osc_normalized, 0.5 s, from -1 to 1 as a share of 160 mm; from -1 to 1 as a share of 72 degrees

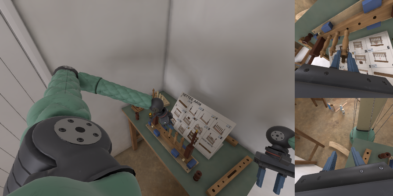R 590 -131 248, -62 -26 -74, -39 92 0, 46. L 590 351 189, 36 -38 -85, 73 69 0, 20. Base. Camera 121 68 834, 53 59 -62, 74 -67 0

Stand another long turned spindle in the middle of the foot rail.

[-0.003, 0.000, 0.002, 0.000, 0.000, 0.000, 0.17, -0.005, 0.001, -0.117, -0.001, -0.010, -0.001, 0.99, 0.000, 0.000, 0.000]
